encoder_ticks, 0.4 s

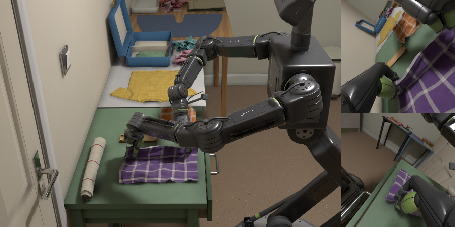R joints 80 28 -102 94 109 -45 -37, 404 6 817, -14 1 -99, -4 100 2, 0, tips 11 36 124, 18 50 125, 5 51 124, -10 43 56, -22 42 51. L joints 75 17 -87 54 106 -49 -68, 617 30 814, 24 1 -97, -3 100 0, 0, tips 14 -37 125, 24 -47 125, 7 -49 126, -10 -43 56, -22 -42 51. Torso joints 384. Base. Camera 398 1498 1828, 4 -87 -50, -100 -3 -3
2959,2372,892,3122,3287,1536,1630,0,11,36,124,18,50,125,5,51,124,-10,43,56,-22,42,51,2896,2243,1062,2663,3254,1488,1278,0,14,-37,125,24,-47,125,7,-49,126,-10,-43,56,-22,-42,51,384,0,0,2048

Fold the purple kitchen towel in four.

2945,2388,891,3120,3282,1537,1609,0,18,59,115,20,35,119,5,42,119,-10,43,56,-21,42,51,2887,2222,1064,2641,3249,1495,1272,0,18,-60,115,20,-37,120,5,-38,120,-10,-43,56,-21,-42,51,384,0,0,2048
